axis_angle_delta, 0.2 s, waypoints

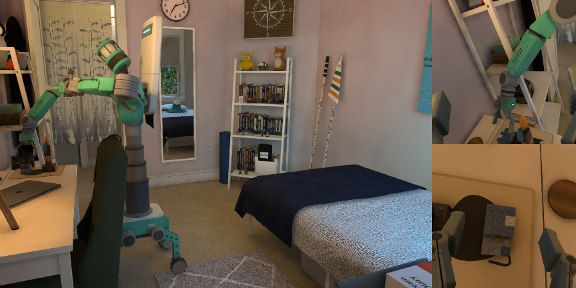R 626 16 395, 10 63 -77, 99 -14 1, 84. L 410 172 779, 47 -88 -7, -88 -47 -7, 116. Base. Camera 304 2173 867, -36 -91 -21, -93 37 0

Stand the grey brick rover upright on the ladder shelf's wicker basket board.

right position: 0.0 0.4 -1.7; rotation: -0.11 0.13 0.99 0.5
left position: 0.0 0.0 0.0; rotation: 1.00 -0.02 -0.06 0.1
base: 0.0 0.0 0.0
